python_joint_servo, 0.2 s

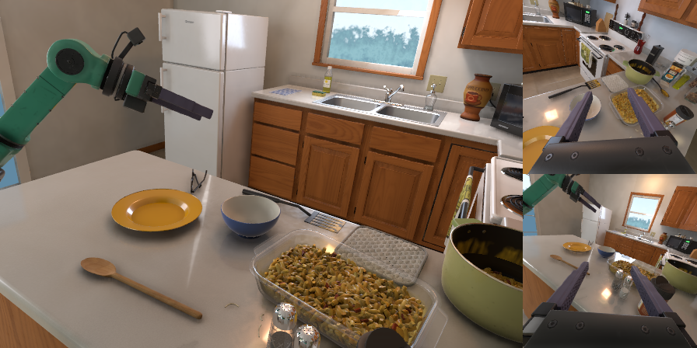R joints 2 47 -14 115 -58 48 -81, 411 -31 206, 27 96 -7, 96 -26 12, 80. L joints -32 55 77 120 -98 70 16, 421 423 328, 92 5 -39, 17 -94 29, 66. Torso joints 809. Camera 364 -259 498, 24 89 -39, 97 -23 8
right.servo_j([0.032, 0.815, -0.246, 2.016, -1.011, 0.840, -1.409])
right.gripper.move(0.080)
left.servo_j([-0.559, 0.957, 1.351, 2.090, -1.716, 1.213, 0.272])
left.gripper.move(0.066)
torso.move(0.809)

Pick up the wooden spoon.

left.servo_j([-0.605, 0.971, 1.299, 2.200, -1.921, 1.211, 0.569])
left.gripper.move(0.062)
